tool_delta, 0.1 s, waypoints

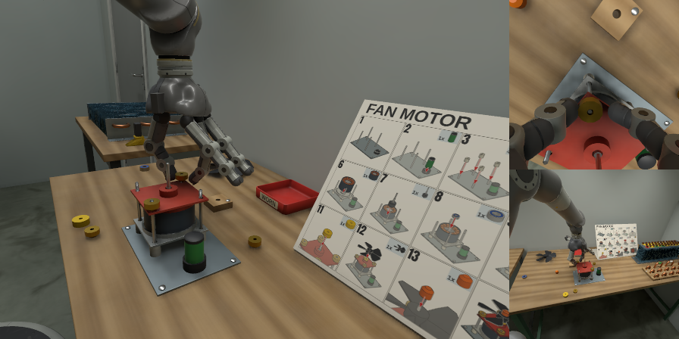R -129 198 531, 4 100 -1, 94 -4 -33, 28, tips 0 -27 176, 30 122 160, 0 24 178, -30 124 157. Camera 1111, 2 33 94, 100 -5 0

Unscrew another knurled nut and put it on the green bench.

R500500500500500500495t500501500i500503497m500494500r500500500
